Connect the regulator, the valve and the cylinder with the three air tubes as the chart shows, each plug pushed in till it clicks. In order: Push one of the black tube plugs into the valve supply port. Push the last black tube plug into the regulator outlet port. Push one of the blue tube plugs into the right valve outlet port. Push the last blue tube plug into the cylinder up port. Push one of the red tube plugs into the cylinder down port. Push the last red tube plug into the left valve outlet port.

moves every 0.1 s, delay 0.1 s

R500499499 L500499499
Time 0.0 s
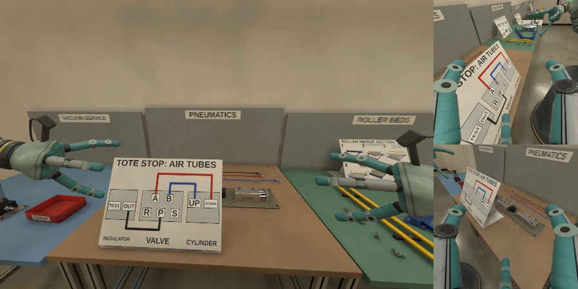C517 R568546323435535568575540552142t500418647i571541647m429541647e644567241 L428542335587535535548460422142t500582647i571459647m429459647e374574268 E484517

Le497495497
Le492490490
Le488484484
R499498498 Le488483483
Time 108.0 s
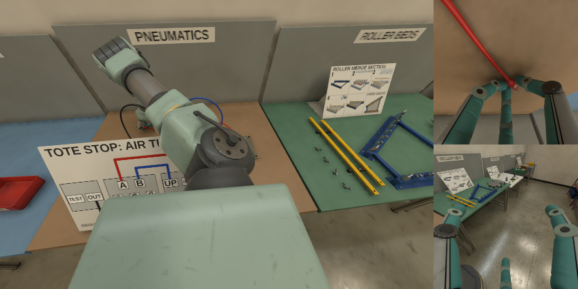C549 R584534147579535551537540416142t500418647i571541647m429541647e489554089 L399639407463591517465503406011t500527647i505497647m492497648e439537350 E585549

Lt500495500
Lt500495500
Lt500496498i495503497m509504495
Lt500488495i485509490m519510488
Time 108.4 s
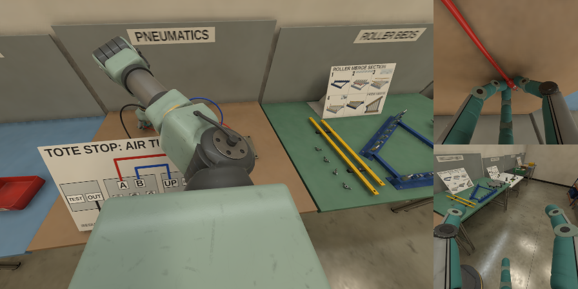C549 R584534147579535551537540416142t500418647i571541647m429541647e489554089 L399639407463591517465503406009t500524647i505497647m493497648e439537351 E585549

Lt500481491i476514481m527514479
L501503501t500480490i474515478m529515476
hold
L502500501
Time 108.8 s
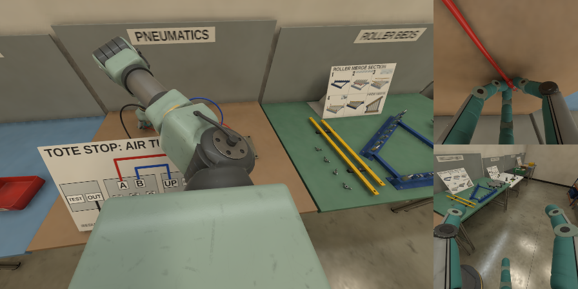C549 R584534147579535551537540416142t500418647i571541647m429541647e489554088 L399640407463591517465503406005t500522645i504499646m494499647e439537350 E585549

L503488500i475514479
L504473498499501499500
L508455493493505497500t500483492i477512482m526512480
L515446487486510493500t500487495i481510487m522510485
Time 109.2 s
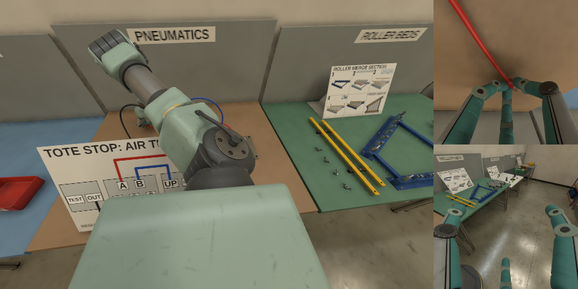C549 R584534147579535551537540416142t500418647i571541647m429541647e489554088 L400632405464592515463501407005t500522645i504499646m494499647e440530348 E585549

L522449483480515490500i480510486m523510484
L525459481477518488500t500484493i478512483m525512481
L528468481475519487500t500482491i475513480m528513478e504492500
L529474480475519487500t500481491i474514479m529514477
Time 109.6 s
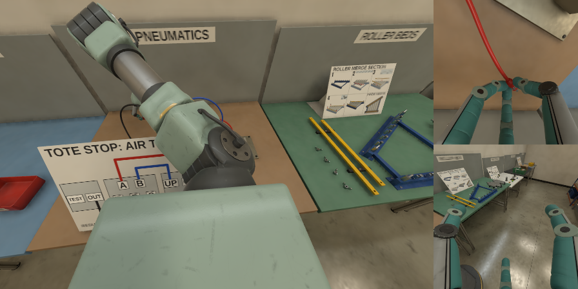C549 R584534147579535551537540416142t500418647i571541647m429541647e489554088 L409616399478597495444484419006t500522646i504499646m494499647e440522345 E585549

L532478478475519487500
L533480476475519487500t500481491
L535483474475519487500
L535485474475518488500
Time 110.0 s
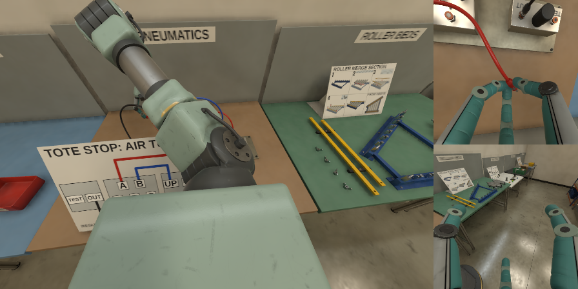C549 R584534147579535551537540416142t500418647i571541647m429541647e489554088 L421609389490595469423473442005t500522645i504499646m494499647e445520348 E585549

L536488474475518488500
L536491474474518488500
L535493474474519487500
L534496475475519487500
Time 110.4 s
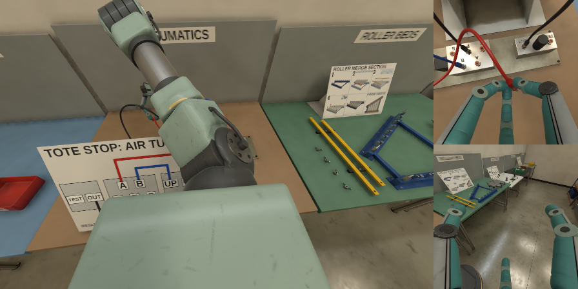C549 R584534147579535551537540416142t500418647i571541647m429541647e489554088 L434605379493582443408472471005t500522645i504499646m494499647e454520356 E585549

L532498476475518488500t500483492i477512482m526512480
L531502477475518488500t500487495i481510487m522510485
L528505479475518488500
L526510480476518488500i481510486e525524520
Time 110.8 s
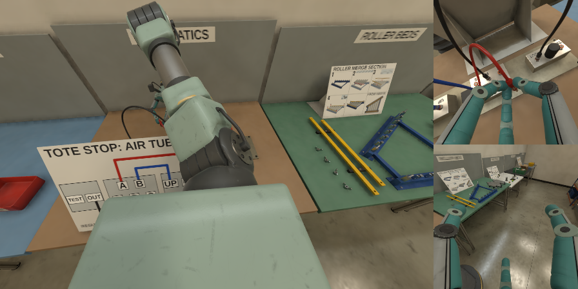C549 R584534147579535551537540416142t500418647i571541647m429541647e489554088 L445605370488562422402483502006t500522646i504499646m494499647e464524363 E585549

L523516483477517489500e525529519
L520523485480515490500
L513524490486510493500
L507521494493505496500
